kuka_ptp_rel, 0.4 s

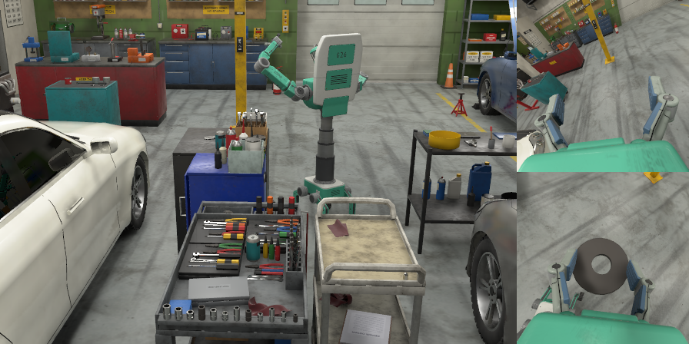R joints 88 54 119 134 66 94 65, 478 -241 675, 70 10 -71, 14 -99 0, 76. L joints 146 46 80 99 -92 -51 -148, 550 198 1014, 89 -38 -26, -44 -88 -19, 116. Torso joints 345. Base. Camera -3780 2852 1643, 82 -47 -33, -50 -87 0

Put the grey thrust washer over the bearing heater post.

R: PTP_REL {A1 -0.02, A2 -0.05, A3 -0.04, A4 -0.10, A5 -0.05, A6 -0.03, A7 -0.05}
R: GRIP(67.5)
L: PTP_REL {A1 -0.07, A2 -0.02, A3 -0.02, A4 -0.08, A5 0.01, A6 0.05, A7 -0.07}
SET_base({forward 119.3, left 4.0, turn_left 0.17})
